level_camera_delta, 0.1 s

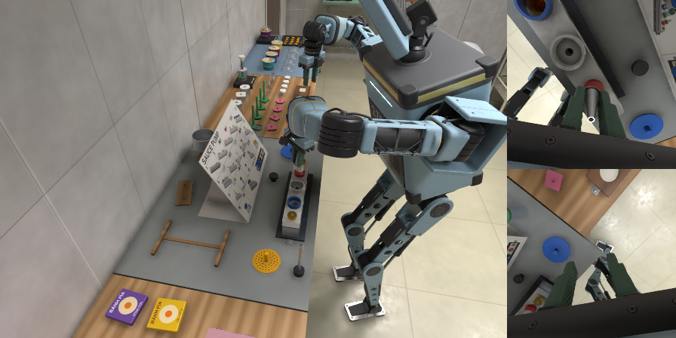R 225 633 1337, -1 100 0, 76 0 65, 41. L 138 755 941, 0 100 0, -55 0 84, 19. Base. Camera 916, -2 64 77, 100 3 0

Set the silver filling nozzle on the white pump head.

R500500500 L515493524500500500492
